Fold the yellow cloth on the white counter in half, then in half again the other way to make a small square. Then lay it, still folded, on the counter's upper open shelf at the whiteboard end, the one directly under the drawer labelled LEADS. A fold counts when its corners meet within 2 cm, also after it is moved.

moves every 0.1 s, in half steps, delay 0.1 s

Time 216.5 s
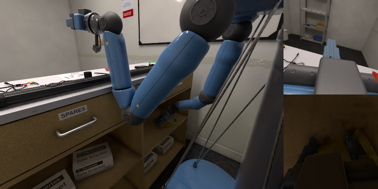C519 R524659500430571504505499600069e594573438 L419475403415488550551500586000e486560364

R501506506
R502506504500500498500
R500506504
R500506504
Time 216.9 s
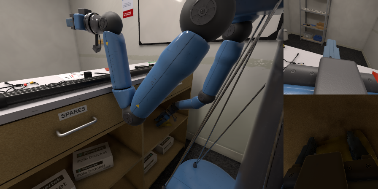C519 R524659502430571503504499600074e593573439 L419475403415488550551500586000e486560364

hold
hold
hold
R500502500510500499500
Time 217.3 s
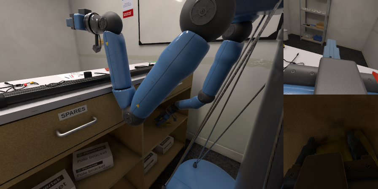C519 R524659502430571503504499600074e593573440 L419475403415488550551500586000e486560364

R500498498518500498500
R500494496514500498500
R500490496
R498484498500500502500
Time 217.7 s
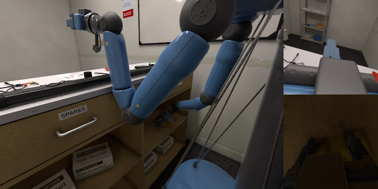C519 R524658502431571509504491599074e595574435 L419475403415488550551500586000e486560364

R498480498493500505496
R504476496489504507500
R515474496489508509491
R531480495493512505500
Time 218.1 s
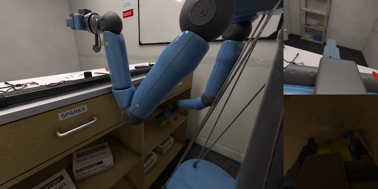C519 R524653501428569507506496600074e596574434 L419475403415488550551500586000e486560364

R546488499496516500486
R552490500496518498500
R557490498498518498492
R575498496497522492500
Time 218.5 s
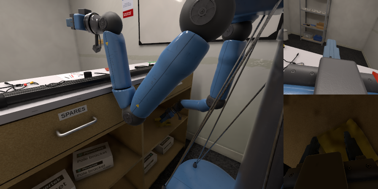C519 R535650501429569513518500598054e601576426 L419475403415488550551500586000e486560364

R585504495495524487500
R557502496497516492500
R520502498500506496500
hold
